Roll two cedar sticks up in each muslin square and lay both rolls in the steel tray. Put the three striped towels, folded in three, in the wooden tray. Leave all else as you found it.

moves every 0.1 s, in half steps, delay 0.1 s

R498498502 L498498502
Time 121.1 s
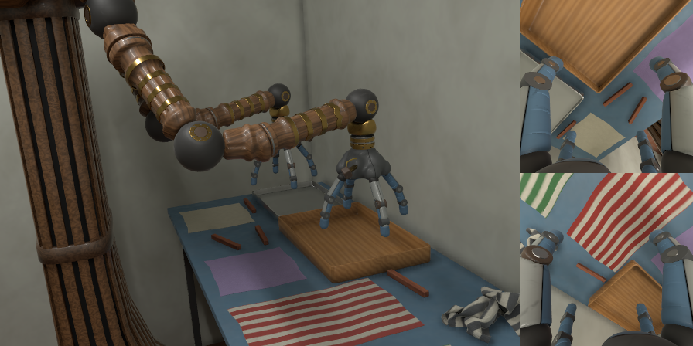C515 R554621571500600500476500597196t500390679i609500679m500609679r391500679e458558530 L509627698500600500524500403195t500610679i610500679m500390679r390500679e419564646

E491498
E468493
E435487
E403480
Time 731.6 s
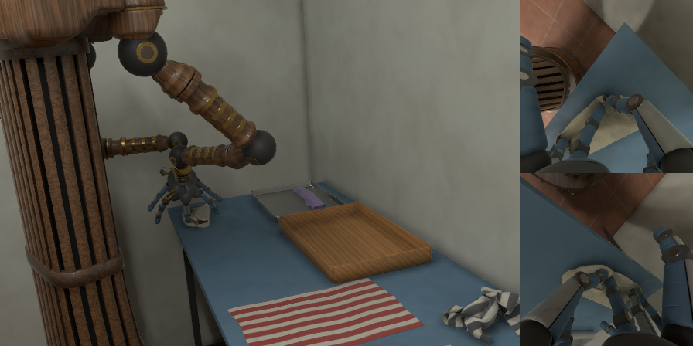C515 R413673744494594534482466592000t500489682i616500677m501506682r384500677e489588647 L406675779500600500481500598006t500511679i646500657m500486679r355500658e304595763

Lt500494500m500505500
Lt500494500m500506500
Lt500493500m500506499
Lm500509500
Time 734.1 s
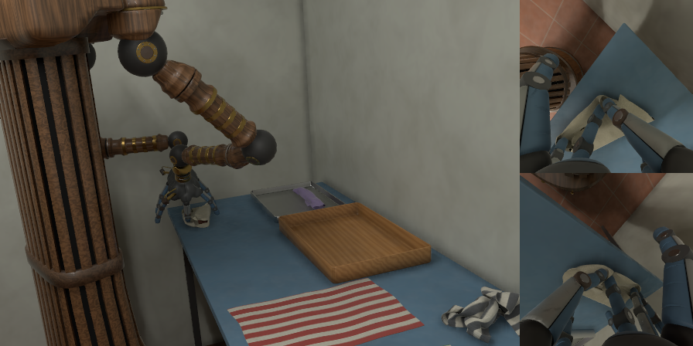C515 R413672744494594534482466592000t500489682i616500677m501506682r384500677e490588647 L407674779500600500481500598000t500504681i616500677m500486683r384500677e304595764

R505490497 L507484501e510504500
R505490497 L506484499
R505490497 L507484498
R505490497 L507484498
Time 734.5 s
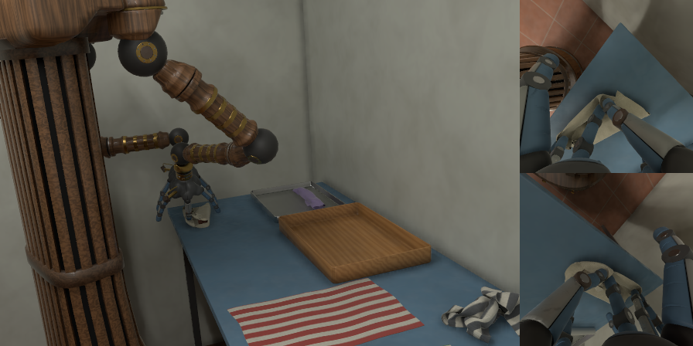C515 R415669744494594534482466592000t500489682i616500677m501506682r384500677e491587646 L409670780500600500481500598000t500504681i616500677m500486683r384500677e305596764

R504492498 L504486498
R503494497 L503490500
R500496497
hold
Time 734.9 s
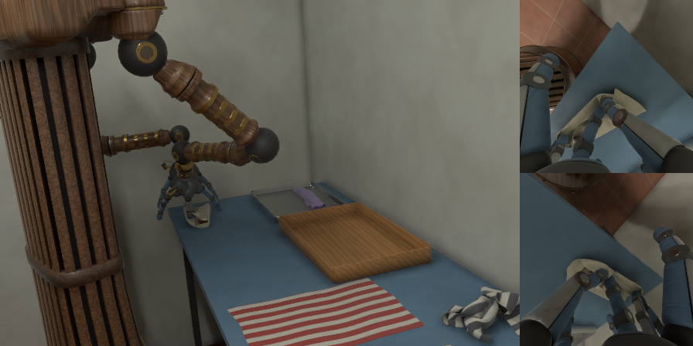C515 R415669744494594534482466592000t500489682i616500677m501506682r384500677e491586646 L409669780500600500481500598000t500504681i616500677m500486683r384500677e306595765

L500498497
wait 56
R504496498 L504496498500502500500
R510494498500502500500t500527483m499464477 L511494499t500476486m500537475
R512492497500504500500t500526484m499466478 L518492499500504500500m500536476
R515492497500506500500m499466479 L521492499500506500500t500478487m500535477
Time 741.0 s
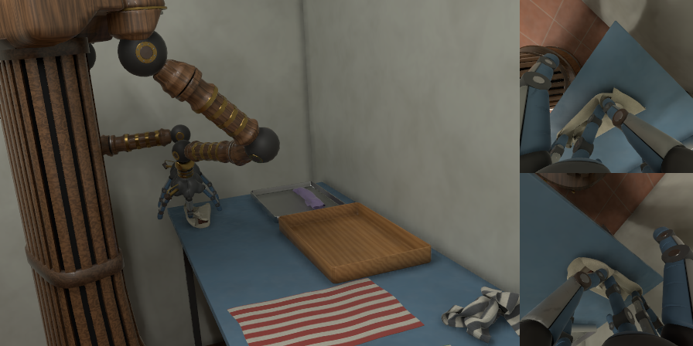C515 R417668744494594534483466592000t500489682i616500677m501506682r384500677e492586645 L411668780500600500482500598000t500504681i616500677m500486683r384500677e309595766

R517492498500506500500t500526485m499468480 L523492500
R517492498500504500500 L526492500501504498500m500534477
R518494497500504500500t500525485 L524494502501506498500t500478488m500534478
R519496495500506500500m499469481 L524496502500506500500
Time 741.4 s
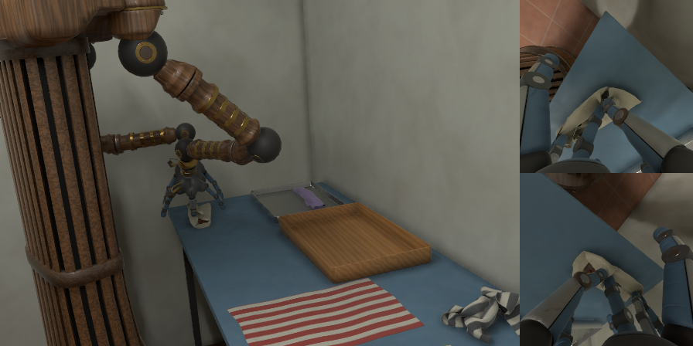C515 R421666744495594534487466593000t500489682i616500677m501506682r384500677e494586643 L417667781500600500486500599000t500504681i616500677m500486683r384500677e313595769

R521498496500506500500 L524498502500504500500
R521500499501504498500 L524500502503504500500
R521500499501504498500 L524500499501506498500m500533478
R521502496500506500500e508494493 L524500499501506498500t500479488e527504504
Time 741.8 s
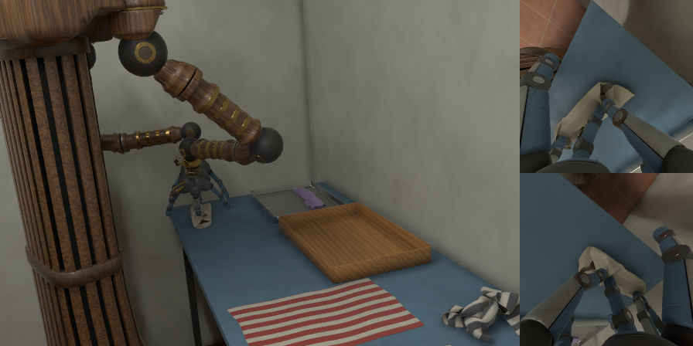C515 R425666744497594534490466593000t500489682i616500677m501506682r384500677e495586641 L422667782500600500490500599000t500504681i616500677m500486683r384500677e319595771

R521502496 L524502502501504498500
R520502498500504500500 L526502500500504500500
R520502498500504500500 L523502500500504500500
R520504498500504500500 L523504500501504498500
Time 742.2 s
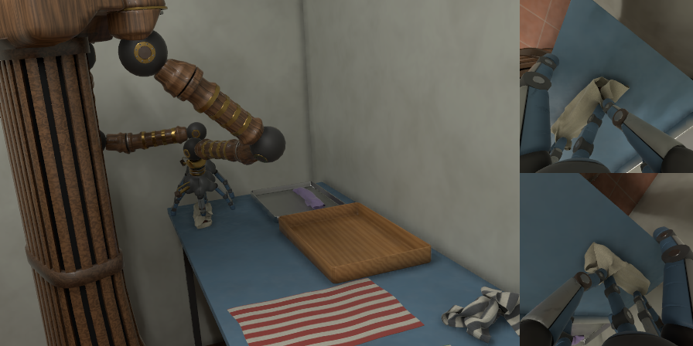C515 R430667744498594534494466594000t500489682i616500677m501506682r384500677e496585639 L428667782500600500494500600000t500504681i616500677m500486683r384500677e325595772

R520506498500504500500 L524504499
R520504498 L522504498501502498500
R517502498500502500500 L518504499
R511502499 L513502500502502501500
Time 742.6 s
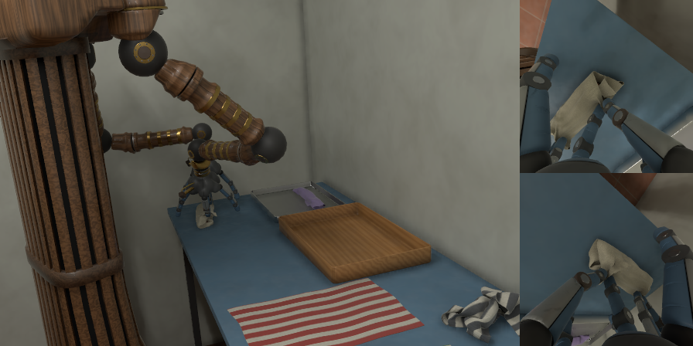C515 R435669744499594534496466594000t500489682i616500677m501506682r384500677e497585638 L433669783500600500496500600000t500504681i616500677m500486683r384500677e329596773

R504502498502502501500
hold
R498498496501500498500
L500498497
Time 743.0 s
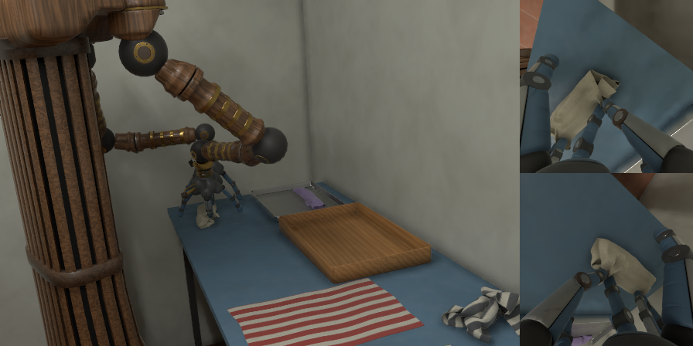C515 R436669744498594534497466594000t500489682i616500677m501506682r384500677e497585637 L434669783500600500496500600000t500504681i616500677m500486683r384500677e330595774

hold
hold
hold
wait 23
R503500497 L504500498
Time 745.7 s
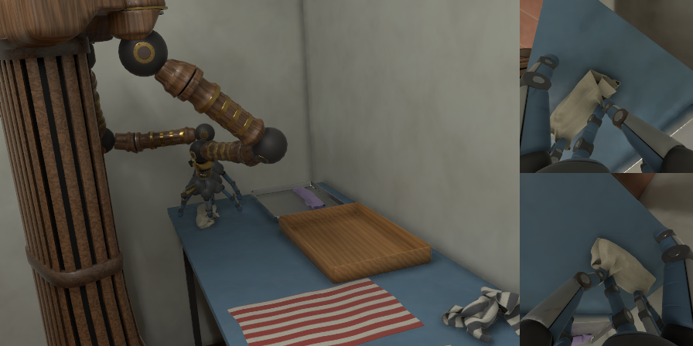C515 R436669744499594534497465594000t500489682i616500677m501506682r384500677e497585637 L434669783500600500496500600000t500504681i616500677m500486683r384500677e330595774

R507500498 L507502498
R510502498 L511504499
R512506497 L514504498
R512508497 L515506497
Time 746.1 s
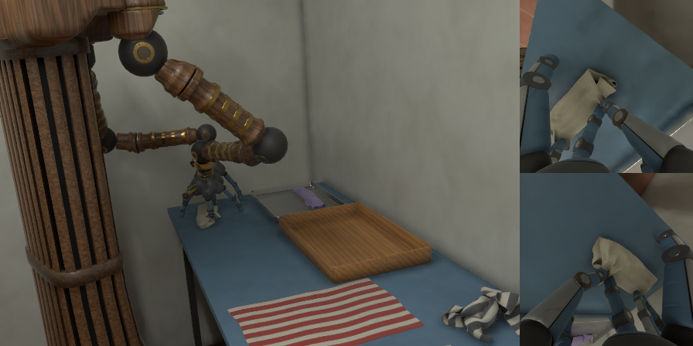C515 R438670744499594535497465594000t500489682i616500677m501506682r384500677e497585636 L437671783500600500496500600000t500504681i616500677m500486683r384500677e333595774

R512506497 L514506498
R512508497 L514508498
R511508499 L511508499
R507506498 L510508498
